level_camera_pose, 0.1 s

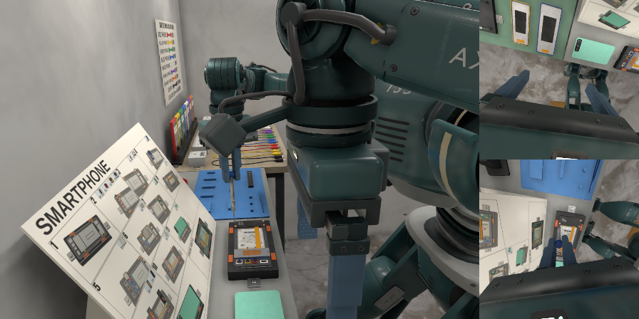R -32 273 640, 0 100 0, 92 0 39, 13. L 65 197 247, 0 100 0, -1 0 100, 110. Base. Camera 1248, -2 35 94, 100 5 0
R492568410500600500592500539013 L516549312500600500499500600110 B500500500

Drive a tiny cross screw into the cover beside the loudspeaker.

R492568410500600500564500577000
